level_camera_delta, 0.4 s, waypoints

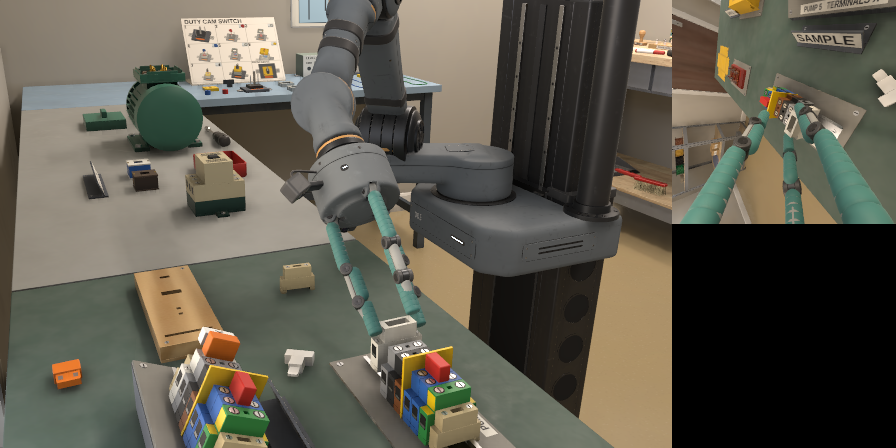R 72 345 657, 29 64 -71, -93 38 -4, 47. Base. Camera 437, 0 35 94, 100 -1 0

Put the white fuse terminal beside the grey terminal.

R500502499500500500487 B500500500
